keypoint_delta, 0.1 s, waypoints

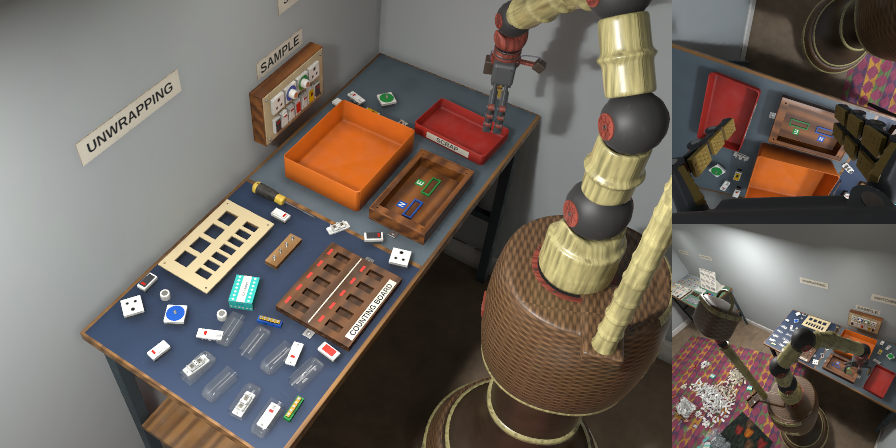R 400 1218 1452, 0 100 0, -24 0 -97, 132. Base. Camera 1474, 0 75 66, 100 0 0

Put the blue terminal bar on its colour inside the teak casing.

R499527500501499499501499499
